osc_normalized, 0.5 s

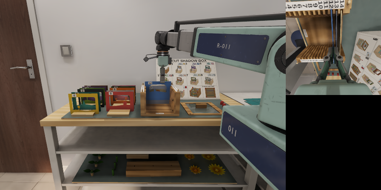R 251 -598 965, -1 0 -100, -3 -100 0, 1. Base. Camera 371 268 1108, -1 -97 -25, -100 1 -1

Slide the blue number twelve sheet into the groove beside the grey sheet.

[0.000, 0.000, -0.056, -0.006, -0.009, 0.000, 0.67, 0.000, 0.000, 0.000]
